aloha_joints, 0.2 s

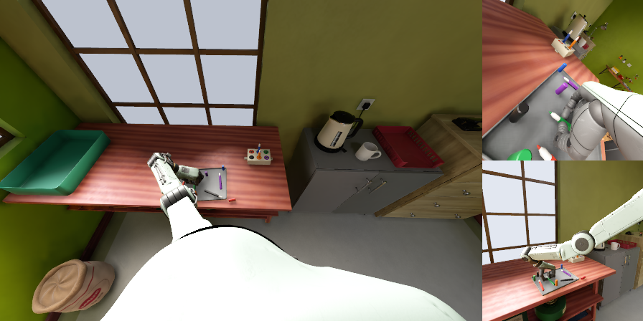R joints -20 45 34 -31 -104 119, 656 91 804, -9 -2 -100, -20 -98 4, 0, tips 22 42 128, 24 69 130, 8 53 79, -14 50 70. Torso joints 676. Camera 102 -23 1649, 59 -19 -79, -30 -95 0
[-0.349, 0.787, 0.591, -0.543, -1.810, 2.085, 0.00, 0.022, 0.042, 0.128, 0.024, 0.069, 0.130, 0.008, 0.053, 0.079, -0.014, 0.050, 0.070, 0.676]

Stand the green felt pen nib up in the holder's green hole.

[-0.346, 0.789, 0.614, -0.547, -1.832, 2.068, 0.00, 0.022, 0.045, 0.127, 0.024, 0.066, 0.129, 0.008, 0.053, 0.078, -0.014, 0.051, 0.069, 0.676]
